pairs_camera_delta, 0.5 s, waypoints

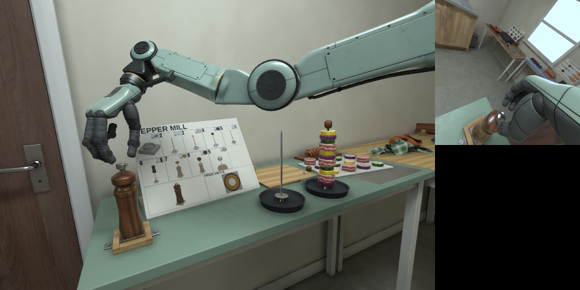R -229 19 497, 6 98 18, -60 18 -78, 36, tips 19 29 149, 31 83 150, 8 83 150, -13 48 80. Base. Camera 325, -6 -98 -19

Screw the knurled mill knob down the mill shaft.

position x=+1 y=+23 z=+5 grip=+1 thumb thumb_x=+0 thumb_y=+0 thumb_z=+0 index index_x=+0 index_y=+0 index_z=+0 middle middle_x=+0 middle_y=+0 middle_z=+0 ring ring_x=+0 ring_y=+0 ring_z=+0
